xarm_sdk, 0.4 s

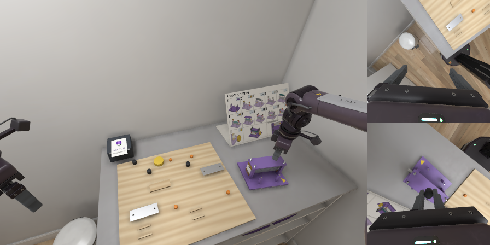R 459 -554 163, 0 1 -100, -58 81 1, 21. L 453 270 352, 0 0 -100, -71 -70 0, 110. Base. Camera 137 -29 739, 73 -25 -64, -32 -95 0
right.set_servo_cartesian([459.5, -554.1, 162.6, 179.6, 0.1, -144.2])
right.set_gripper_position(162)
left.set_servo_cartesian([452.9, 269.8, 352.0, 179.8, 0.0, -45.6])
left.set_gripper_position(850)
base.move(0.0, 0.0, 0.0)

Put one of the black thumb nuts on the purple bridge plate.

right.set_servo_cartesian([445.1, -612.4, 141.8, 180.1, -0.1, -132.2])
right.set_gripper_position(96)
left.set_servo_cartesian([452.7, 269.7, 351.2, 179.7, 0.1, -45.6])
base.move(0.1, 0.0, 0.0)
